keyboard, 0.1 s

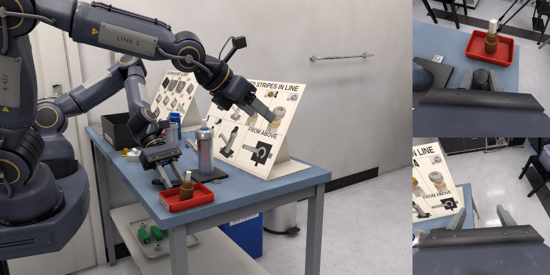R 117 149 748, 70 65 31, 40 0 -92, 72. L -99 358 848, 47 66 -59, -78 0 -62, 35. Base. Camera 377, -1 26 97, 100 4 0

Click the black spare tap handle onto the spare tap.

L> x35
